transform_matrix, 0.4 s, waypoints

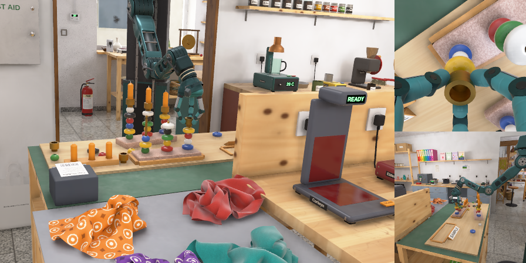R 548 301 156, -1 0 -100, -52 -86 0, 28, tips 0 -22 152, 19 11 152, -20 11 152. Base. Camera 2102 446 525, -96 -7 -26, -9 99 6
matrix: 0.857 -0.516 -0.009 0.548 -0.516 -0.857 0.004 0.301 -0.010 0.001 -1.000 0.156; gripper: 0.028; thumb: 0.000 -0.022 0.152; index: 0.019 0.011 0.152; middle: -0.020 0.011 0.152
base: 0.000 0.000 0.000

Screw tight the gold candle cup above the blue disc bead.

matrix: 0.727 -0.687 0.001 0.548 -0.687 -0.727 0.004 0.301 -0.002 -0.004 -1.000 0.156; gripper: 0.034; thumb: 0.000 -0.026 0.153; index: 0.022 0.012 0.152; middle: -0.022 0.013 0.153
base: 0.000 0.000 0.001
